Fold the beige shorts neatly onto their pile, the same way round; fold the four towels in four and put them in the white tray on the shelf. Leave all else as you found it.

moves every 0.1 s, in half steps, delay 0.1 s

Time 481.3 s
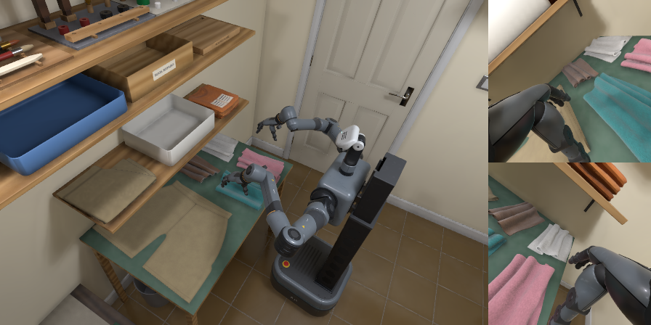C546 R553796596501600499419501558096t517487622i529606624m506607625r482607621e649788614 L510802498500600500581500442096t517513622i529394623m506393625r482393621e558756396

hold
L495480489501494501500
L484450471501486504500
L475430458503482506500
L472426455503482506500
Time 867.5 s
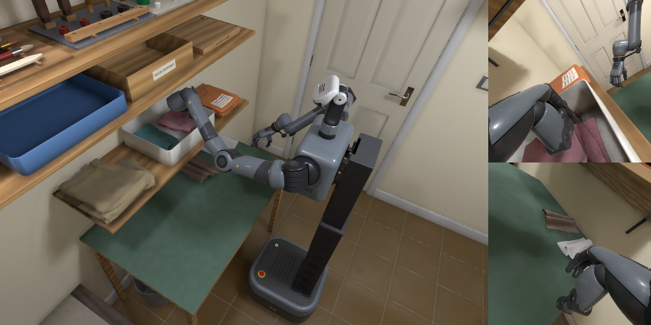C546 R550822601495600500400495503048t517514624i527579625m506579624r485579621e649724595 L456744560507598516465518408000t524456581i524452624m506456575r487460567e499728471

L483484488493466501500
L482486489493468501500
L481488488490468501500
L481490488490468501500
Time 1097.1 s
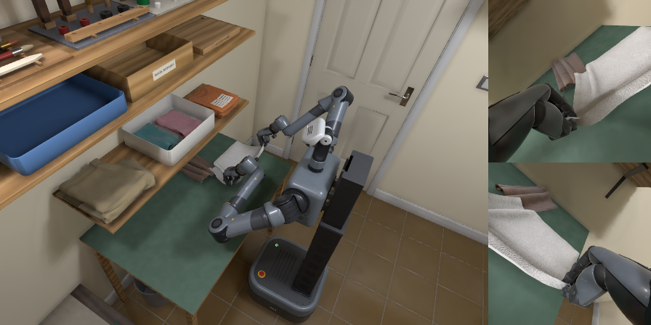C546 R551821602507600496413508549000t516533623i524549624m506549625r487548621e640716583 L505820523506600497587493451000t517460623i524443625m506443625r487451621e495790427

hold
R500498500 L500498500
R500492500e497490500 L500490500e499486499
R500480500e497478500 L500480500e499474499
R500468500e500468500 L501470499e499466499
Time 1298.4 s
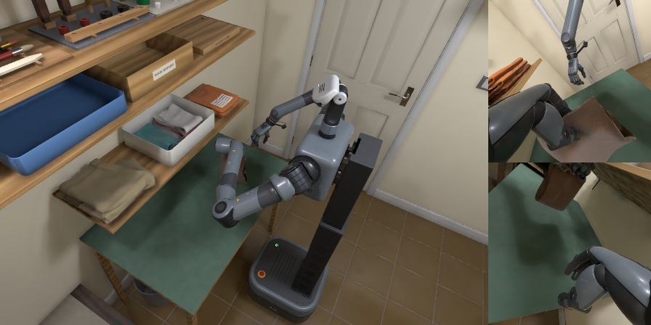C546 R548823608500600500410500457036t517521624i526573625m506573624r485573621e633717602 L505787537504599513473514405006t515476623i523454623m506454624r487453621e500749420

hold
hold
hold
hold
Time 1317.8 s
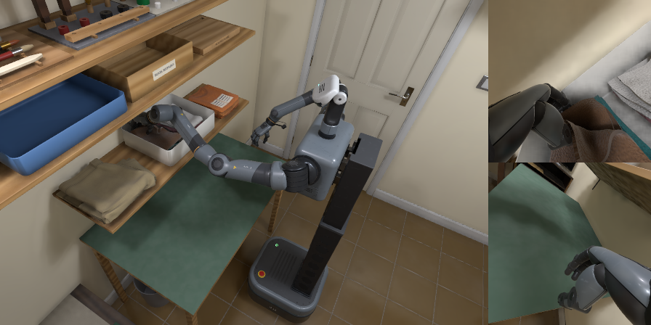C546 R548823608500600500410500457036t517521624i526573625m506573624r485573621e633717602 L396746533480597511585523452036t517478624i526426625m506426625r485429621e493726460

L500494500503500503500r499491499
L500494500503500503500
Lr500498500
hold
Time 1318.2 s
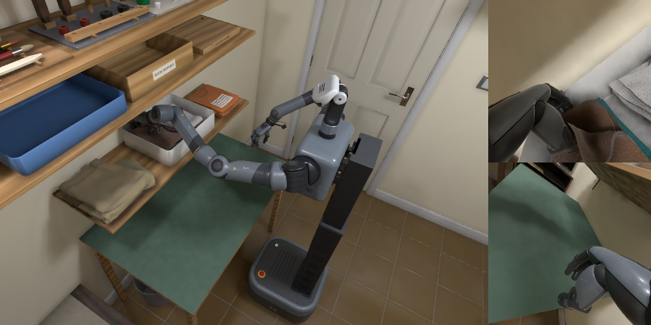C546 R548823608500600500410500457036t517521624i526573625m506573624r485573621e633717602 L396745533478597513584525453054t517488624i527418625m506418625r484418621e493727459

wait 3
L500498500t500496500i500503500m500503500r500503500
L501494501t500491500i499508500m500509500r501508500
L503492503501500501500t500492500i499508500r501508500
L501490504t500487498i500507499m500503499
L501490504t502475494i499513497m500506498r500505500
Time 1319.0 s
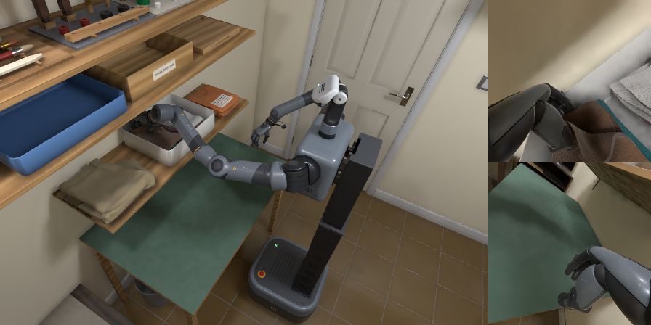C546 R548823608500600500410500457036t517521624i526573625m506573624r485573621e633717602 L396744534477597513584526453041t517482624i526424625m506425625r485424621e493727459

L503488506t503467489i499518495m500509497r500505500
L504490504501500501500t503473491i499516496m500510498r500505500
L503492506t501488496i499509498m500508499r501506500
L503494506t500499501i500504500m500504500r501506500
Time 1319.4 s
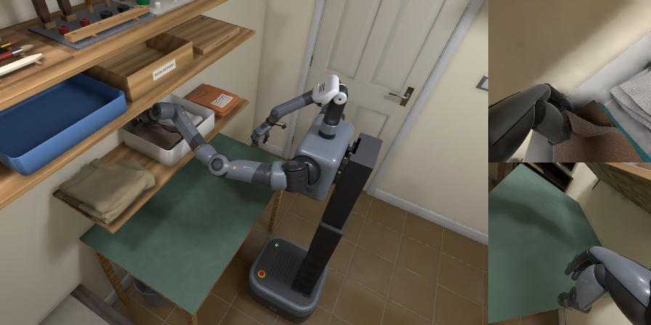C546 R548823608500600500410500457036t517521624i526573625m506573624r485573621e633717602 L396741535477596514584527453004t519456617i525438622m506433622r485430621e493726460

L503492509t499504503i500502501m500502501r501506500
L503494509500500503500t499506503i500501501r500505500
L502494511t499506503m500501501r500504500
L502494511t499505502r500504500
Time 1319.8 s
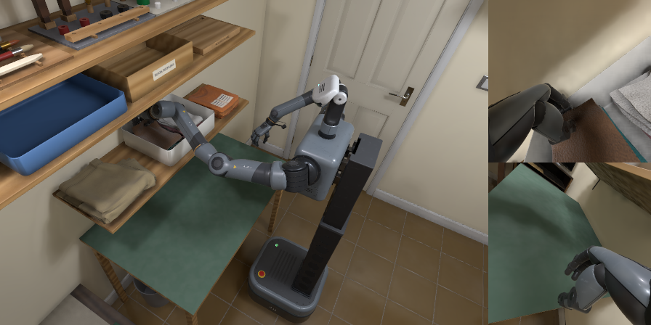C546 R548823608500600500410500457036t517521624i526573625m506573624r485573621e633717602 L397740537476596514584528453006t518459620i525439623m506436623r486437621e493725461

L502494511t499505502i500499501
L504496510t499509502i500496501m500498501r500497500
L503498509501500501500t500513502i501492501m500493501r499491500
L503498509
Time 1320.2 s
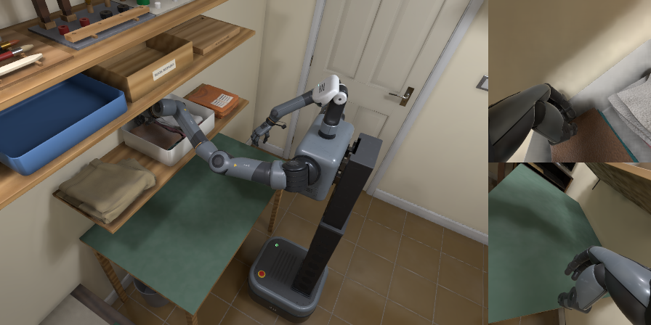C546 R548823608500600500410500457036t517521624i526573625m506573624r485573621e633717602 L397739539475596514584528453013t517466623i525438624m506436624r486440621e494724463

Lr499493500
Li500498500
hold
hold
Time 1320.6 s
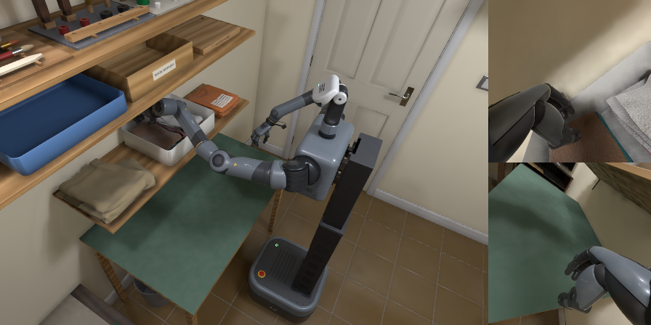C546 R548823608500600500410500457036t517521624i526573625m506573624r485573621e633717602 L397739540475596514583529453030t517477624i526430625m506430625r485430621e494724463

hold
L511478495501500501500t500502500i500498500m500498500r500498500
L523458487501500504500t500507500i501493500m500493500r499492500
L529452481503500506500t500513500i501487500m500488500r499488500
L530456480504500504500t500517500i502484500m500484500r499484500
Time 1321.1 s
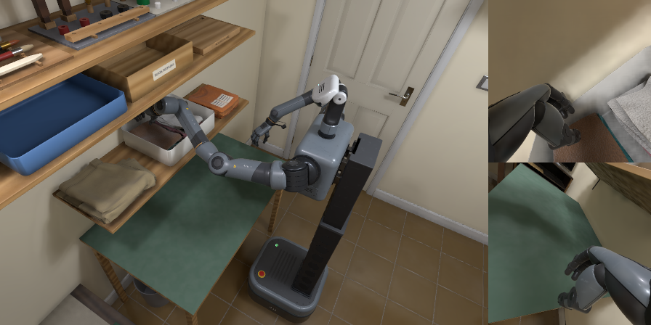C546 R548823608500600500410500457036t517521624i526573625m506573624r485573621e633717602 L400735539473595515583531453034t517478624i526428625m506427625r485428621e493725460

L532462478503500503500t500514500i501486500m500486500r499487500
L532466478501500501500
L533470477
L538472473500500503500m500499500
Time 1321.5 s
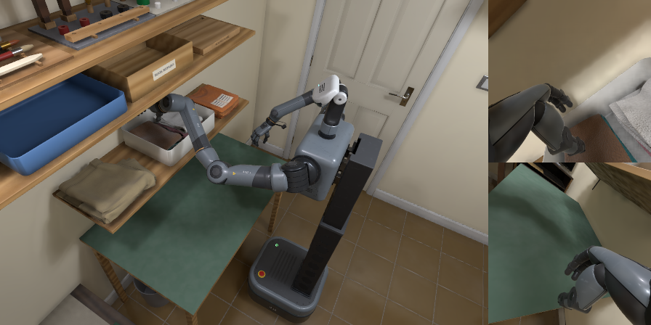C546 R548823608500600500410500457036t517521624i526573625m506573624r485573621e633717602 L406726535470594517582534454068t517495624i527411625m506411625r484411621e492729453

L541474470
L542476469
L542478469
L542482469
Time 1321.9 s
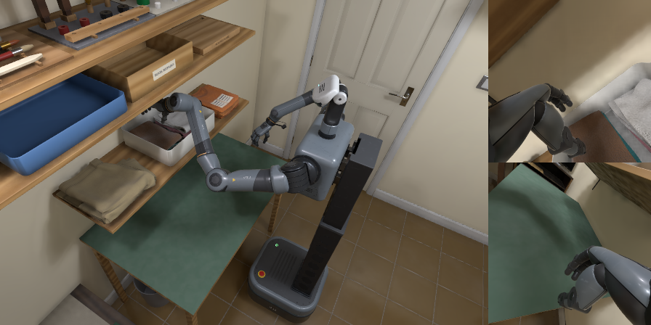C546 R548823608500600500410500457036t517521624i526573625m506573624r485573621e633717602 L415720529469593517581536454070t517497624i528410625m506410625r484410621e492733447

L541484470
L541486470
L541486467500500500500e502512468
L542488466e502510468
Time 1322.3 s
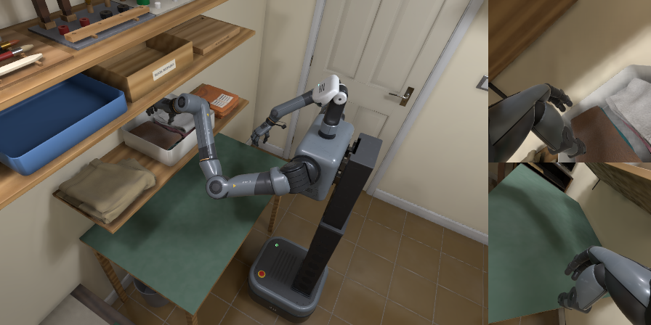C546 R548823608500600500410500457036t517521624i526573625m506573624r485573621e633717602 L424716522469593517581536454070t517497624i528410625m506410625r484410621e492737441

L544492465
L541492467
L523496481
L509500495
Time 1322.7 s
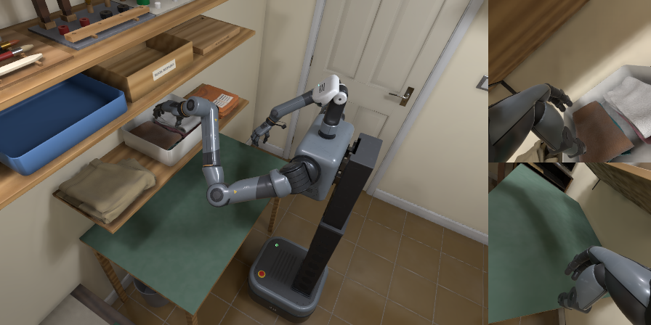C546 R548823608500600500410500457036t517521624i526573625m506573624r485573621e633717602 L433714515468593518581537454070t517497624i528410625m506410625r484410621e493740434

hold
hold
hold
hold
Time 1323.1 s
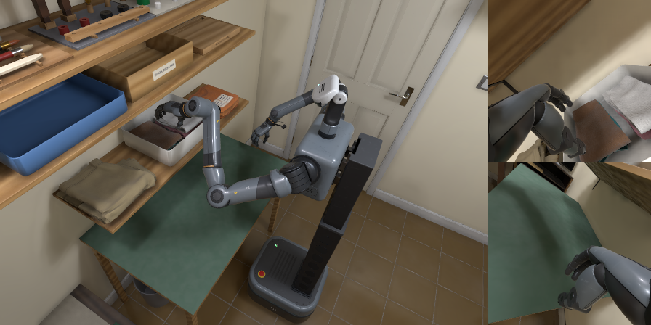C546 R548823608500600500410500457036t517521624i526573625m506573624r485573621e633717602 L434714514468593517581536454070t517497624i528410625m506410625r484410621e493740434

L500498500
hold
hold
hold
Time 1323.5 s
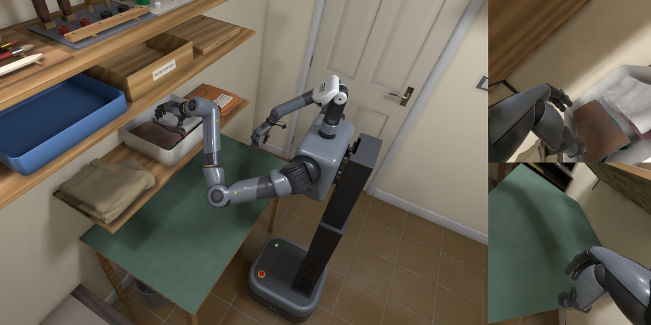C546 R548823608500600500410500457036t517521624i526573625m506573624r485573621e633717602 L434714514469593517581536454070t517497624i528410625m506410625r484410621e493740434

R503494497500502500500t500495500i500504500m500505500r500504500 L516498474501500501500t500507500i501494500m500494500r499493500
R506488497499506501500t500490500i501509500m500510500r499510500 L530496447503502503500t500512499i501488500m500488500r499487500
R509484495499508501500t500485500i501514500m500515500r499513500 L533496433t500515498i501485499m500484500r499484500
R509484495500508503500t500482500i502517500m500517500r499516500 L531496430503500503500
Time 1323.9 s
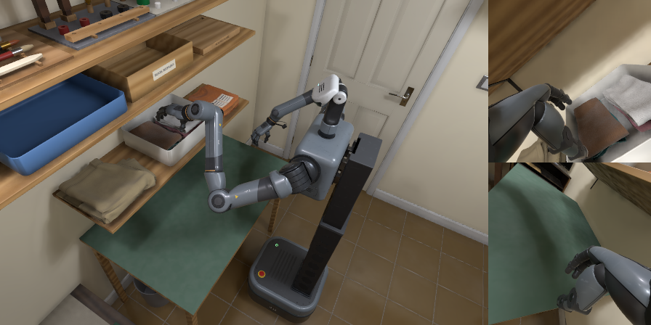C546 R549821608499600500409499459048t517515624i526579625m506579625r485580621e634716602 L438713508467593519580538454087t517505624i528401625m506402625r483401622e495742430

R507486496500506500500t500481500i502518500m500518500r499516499 L526498434
R506488497500506500500t500483499i502517499m500518500r499516500 L523500437500500503500
R506488497499506501500t500487498i501512498m500514500r499514500 L518500437500500503500
R506488497499508501500i501507498 L513500435501500501500
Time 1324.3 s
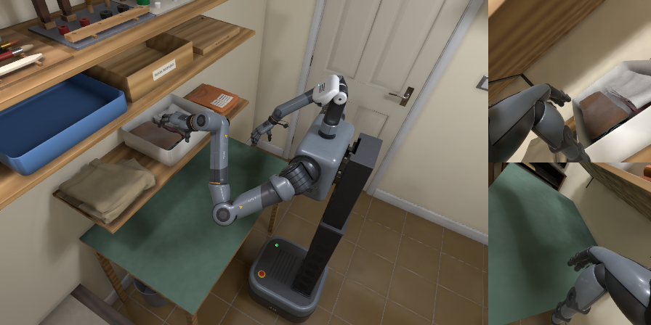C546 R550818607499600500407499464093t517492624i529602625m506602625r483600621e636712601 L443713494465591520579541455096t517513622i529396624m506393625r482393621e499747420

R506488495r500505500 L512500434
R507488496500504500500 L509502434500500500500
R507488496500506500500 L504502431
R506490497499506501500 L501502431501500501500
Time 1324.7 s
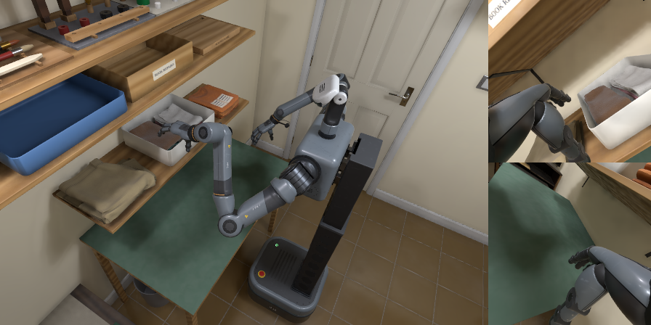C546 R551815606498600499405498468096t517488622i529606623m506607625r482607621e638708601 L446713479464591521579542455096t517513622i529396624m506393625r482393621e504752411

R504490496500506503500 L501502431
R504490496 L498502431
R506488497500504500500 L495502431499498501500
R506490497500506500500 L492504430
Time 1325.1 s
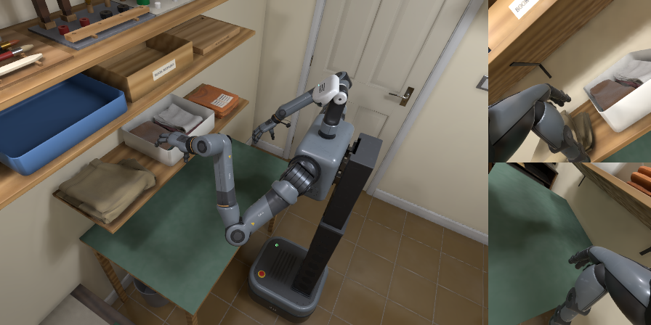C546 R552813605497600499404497471096t517487622i529606623m506607625r482607621e639705600 L445713464463590522579543455096t517513622i529396624m506393625r482393621e511756405

R506490497499506501500 L491504432
R504490496499504501500 L489504433501500501500
R504492496500504500500 L488504435
R506492497500504500500 L487506433
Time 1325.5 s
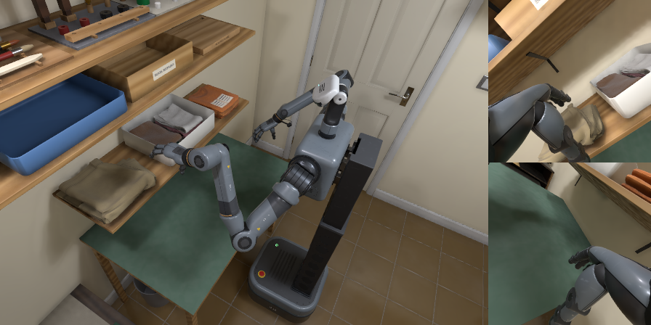C546 R553811604496600499403496475096t517487622i529606623m506607625r482607621e640702599 L444714449462590522578544456096t517513622i529396624m506393625r482393621e516759401

R506492497500504503500 L485506434499500499500
R506492497500504503500 L482508434
R506492497500504500500 L480510434
R504490496500504500500 L480510434
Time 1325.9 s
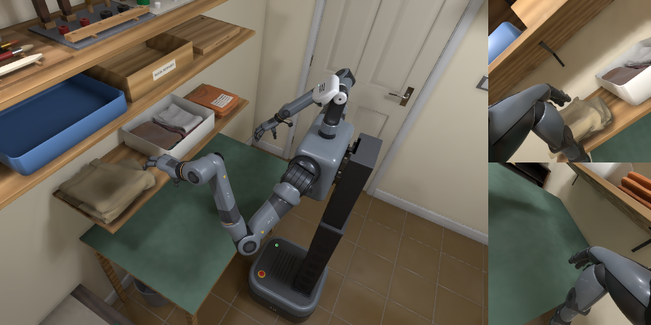C546 R555809604495600499402495478096t517487622i529606623m506607625r482607621e641700598 L440716435462590522578544455096t517513622i529396624m506393625r482393621e519760398

R504492496499504501500 L478508436
R504494499499504501500 L478510438
R501496499 L486506461
R501498499500502500500
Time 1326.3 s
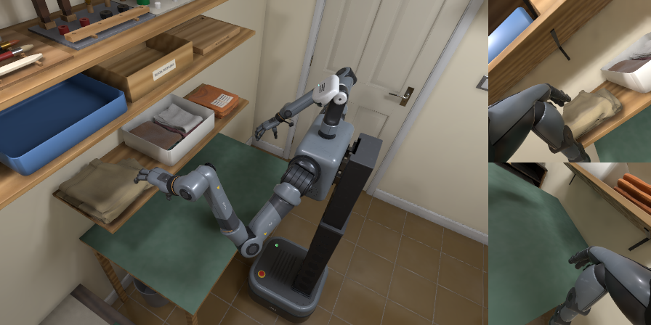C546 R556808604495600499402495481096t517487622i529606623m506607625r482607621e642698597 L436718422462590522578544455096t517513622i529396624m506393625r482393621e521759396

R500500500
hold
hold
hold
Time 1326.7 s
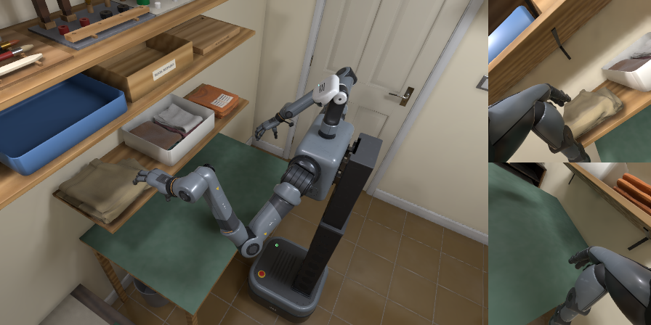C546 R556808603495600499402495482096t517487622i529606623m506607625r482607621e642697597 L436718421462590522578544455096t517513622i529396624m506393625r482393621e521759396

hold
hold
hold
hold
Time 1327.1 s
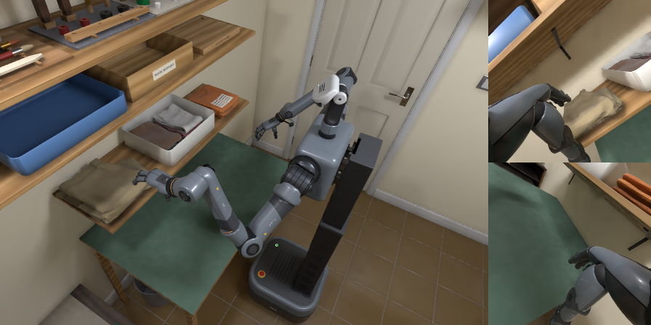C546 R556808603495600499402495482096t517487622i529606623m506607625r482607621e642697597 L436718421462590522578544456096t517513622i529396624m506393625r482393621e521759396

hold
hold
hold
hold
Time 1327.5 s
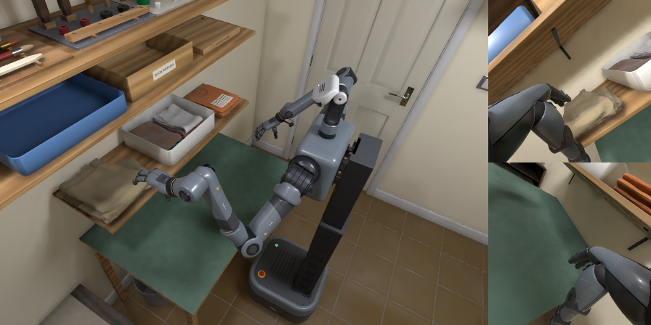C546 R556808603495600499402495482096t517487622i529606623m506607625r482607621e642697597 L436718421462590522578544456096t517513622i529396624m506393625r482393621e521759396

hold
hold
hold
hold
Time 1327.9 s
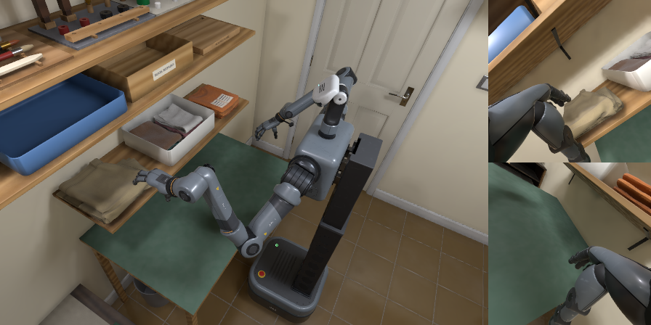C546 R556808603495600499402495482096t517487622i529606623m506607625r482607621e642697597 L436718421462590522578544456096t517513622i529396624m506393625r482393621e521759396

done
